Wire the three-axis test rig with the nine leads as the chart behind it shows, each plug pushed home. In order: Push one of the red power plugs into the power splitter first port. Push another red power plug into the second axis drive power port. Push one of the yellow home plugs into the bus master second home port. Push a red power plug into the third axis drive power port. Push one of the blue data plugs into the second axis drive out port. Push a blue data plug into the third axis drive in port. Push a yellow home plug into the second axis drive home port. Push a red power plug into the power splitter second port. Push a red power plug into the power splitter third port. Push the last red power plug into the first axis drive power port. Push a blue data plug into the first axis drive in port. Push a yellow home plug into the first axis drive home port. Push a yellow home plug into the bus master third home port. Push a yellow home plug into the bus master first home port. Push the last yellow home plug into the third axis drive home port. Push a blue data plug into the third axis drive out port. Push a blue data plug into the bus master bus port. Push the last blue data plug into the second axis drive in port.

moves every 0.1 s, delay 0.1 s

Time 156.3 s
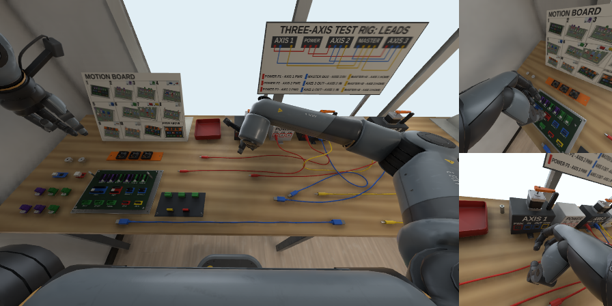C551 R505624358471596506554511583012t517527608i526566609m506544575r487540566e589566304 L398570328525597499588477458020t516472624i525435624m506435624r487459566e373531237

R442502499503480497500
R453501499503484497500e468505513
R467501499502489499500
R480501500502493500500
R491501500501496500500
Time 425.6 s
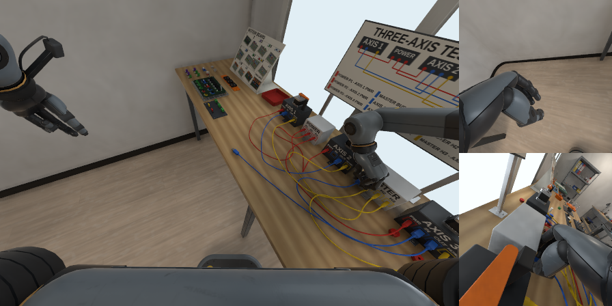C551 R620628323512599499538495408015t514530624i525561624m506562624r486543556e614532278 L398570328525597500588477458019t517471623i525435624m506435624r487460567e373529236

hold
R501498500t500498500i500505500m500504500
R500489500t501496500i501509500m500507500r500499505
R496479499500499500500t502497500i501509500r500497506
R483472493500496501500i501507500m500502500r500498507
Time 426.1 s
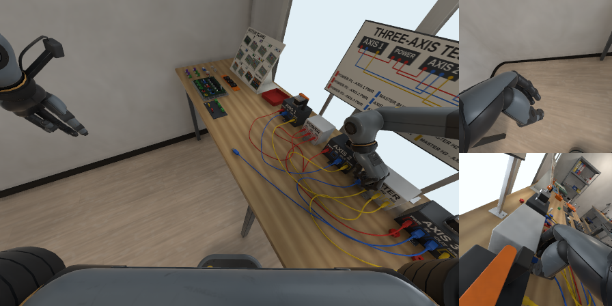C551 R619625323512599499539495408025t515527624i525567624m506568624r487542559e615531275 L398570328525597500588477458019t517471623i525435624m506435624r487460567e373529236

R467471488499491501500i500502501m500499501r500499505
R451479488499484500500t501500500i500498501r500500504
R440490493499479500500i500496500r500500503
R437499507498474500500e482494531
R438503520498472500500e473493543
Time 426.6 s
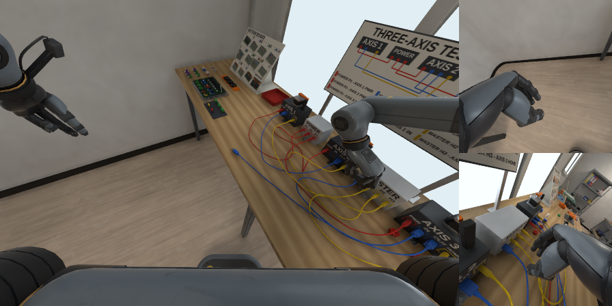C551 R596614319511599502562494421027t516526624i526569625m506568625r487540566e612526278 L398570328525597500588477458019t517471623i525435624m506435624r487460567e373529237

R440504527498471501500
R440504528498471501500
R440504527499471501500
R441504527499471501500
R441504529499470501500e457500531
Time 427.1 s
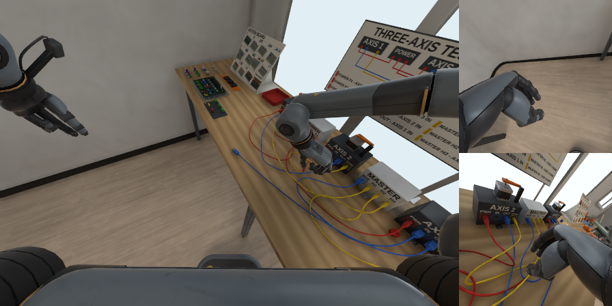C551 R564617333510599504593492465027t517525624i525568624m506568625r487540566e592526300 L398570328525597500588477458019t517471623i525435624m506435624r487460567e373529236

R441504529499470501500
R441503529499471501500
R441503529500471502500
R441504530500470502500
R443504529499471501500
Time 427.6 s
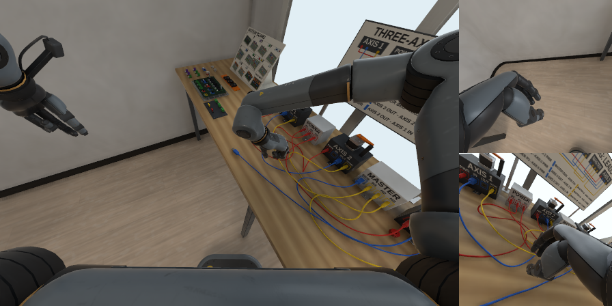C551 R532619349506600505598493519027t517525624i525568624m506568625r487540566e570528312 L398570328525597500588477458019t517471623i525435624m506435624r487460567e373529236

R451503525500475501500
R461502519500481501500
R475501513500487501500
R486500509501492501500
R494500504501496501500
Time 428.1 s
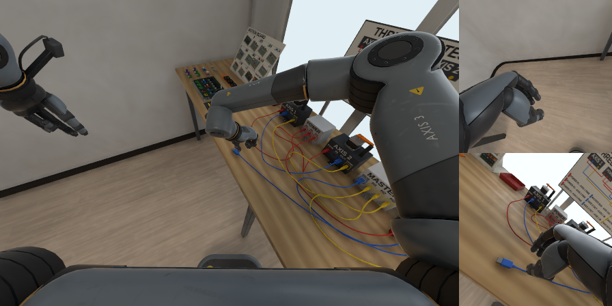C551 R510620359504600505584494553027t517525624i525568624m506568625r487540566e558530315 L398570328525597500588477458019t517471623i525435624m506435624r487460567e373529236

hold
hold
hold
hold
R498507503500499500500
R495515506
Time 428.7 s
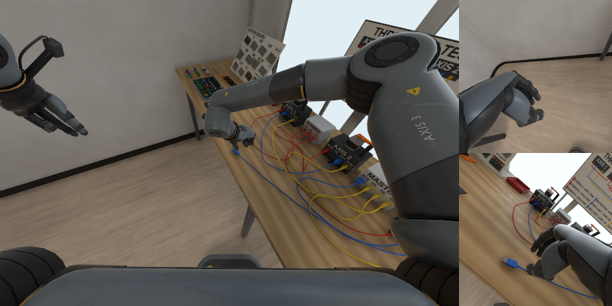C551 R509620360503600506583494555027t517525624i525568624m506568625r487540566e557531315 L398570328525597500588477458019t517471623i525435624m506435624r487460567e373529236

R493521508500498500500
R493523509500498500500
R493526508500498500500
R495525506
R497518503
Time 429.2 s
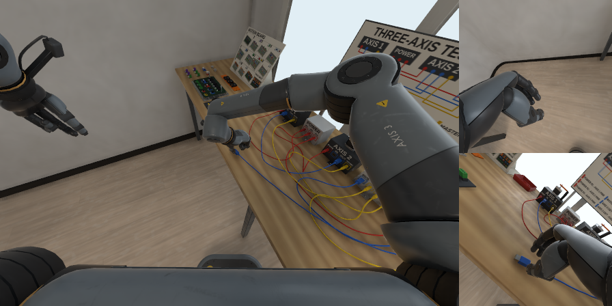C551 R505633364503600506581494558027t517525624i525568624m506568625r487540566e551540317 L398570328525597500588477458019t517471623i525435624m506435624r487460567e373529236

R499508501
R500503500
hold
hold
hold
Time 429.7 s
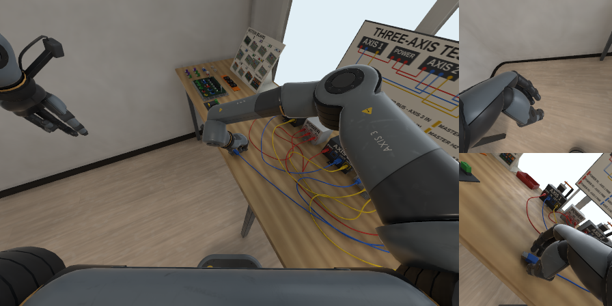C551 R505636365503600506581494558026t516526623i525568624m506568625r487540566e550541317 L398570328525597500588477458019t517471623i525435624m506435624r487460567e373529237

R502502499t500504500i500496500m500494499
R502501498
Rt500504500i500496500m500495500
R502502500t500504500i500496500m500496500
Rt500504500i500496500m500496500
R502503500t500505500i500496500m500495500
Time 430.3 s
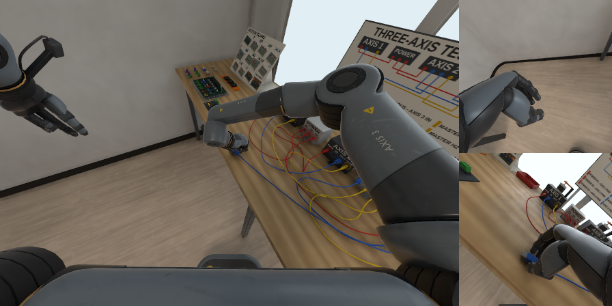C551 R505636365502600506581494558018t517528624i525563624m506562625r487540566e551541317 L398570328525597500588477458019t517471623i525435624m506435624r487460567e373529237

Rt500506500i500496500m500495500
Rt500501499i500496500m500501500
Rt500501499i500496500
R501504500t500508498i500499499m500496498
Rt501519495i500495498m500491497r500500498
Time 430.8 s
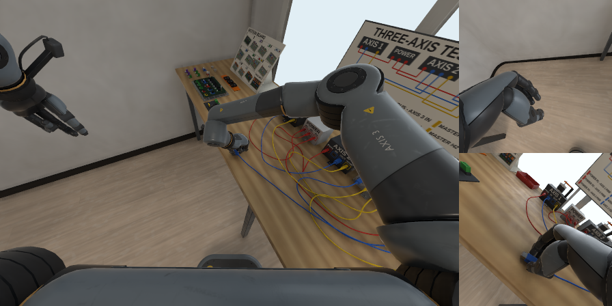C551 R505636365502600506581494558015t517528624i525558625m506560625r487540566e551541317 L398570328525597500588477458019t517471623i525435624m506435624r487460567e373529237

Rt503528491i499491496m500487495r500500497
Rt503530489i499488495m500487494
R502502500t503530488i499487495m500486493r500500497
R502499501r500500497
R502492501
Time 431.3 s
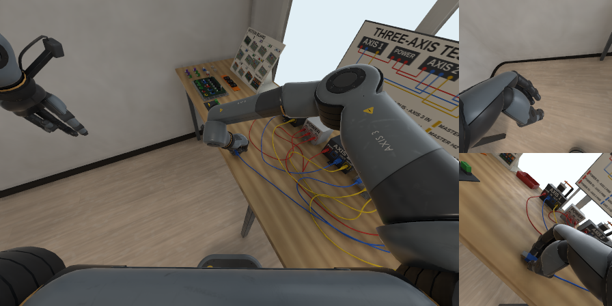C551 R505636364502600506581494558010t517532624i525559624m506558625r487541563e551541317 L398570328525597500588477458019t517471623i525435624m506435624r487460567e373529237

R501483500i499486495r500500497
R502472498500501500500
R507462497500505500500
R515456496500511500500r500501498
R526455492500518500500
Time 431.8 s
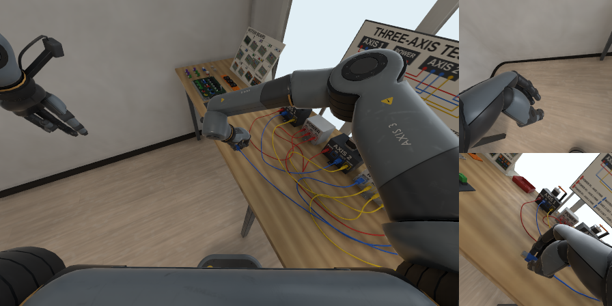C551 R507622364503600506584494554010t517532624i525559624m506558625r487541559e556532315 L398570328525597500588477458019t517471623i525435624m506435624r487460567e373529236

R534459489500524500500
R538469488499527500500r500501498
R538479488499528499500e519489493
R537488487499529499500e518494494
R537493487499529499500
